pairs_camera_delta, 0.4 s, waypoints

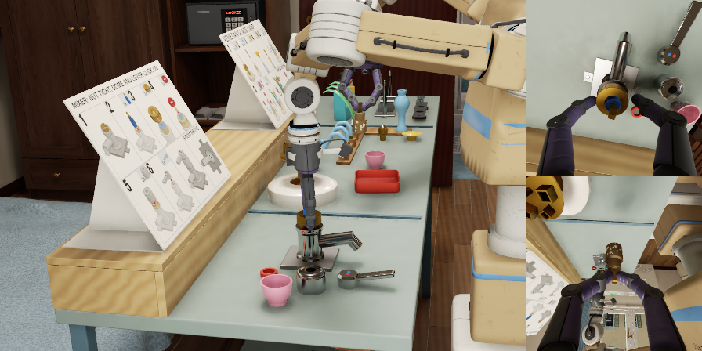R 216 -157 1618, -10 95 -29, 97 3 -25, 1, tips 0 -9 145, 0 9 146. L 87 75 1391, 7 95 30, 3 30 -95, 51, tips 0 34 146, 0 -33 147. Base. Camera 589, -5 -95 -30

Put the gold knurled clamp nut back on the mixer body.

R: position x=+0 y=+0 z=+0 grip=-1 thumb thumb_x=+0 thumb_y=+29 thumb_z=-18 index index_x=+0 index_y=-46 index_z=-39 | L: position x=+0 y=-1 z=+1 rotation rx=-3.0 ry=-50.1 rz=-15.8 grip=+1 thumb thumb_x=+0 thumb_y=+0 thumb_z=+0 index index_x=+0 index_y=+0 index_z=+0 | base forward=+0 left=+0 turn_left=+0.0
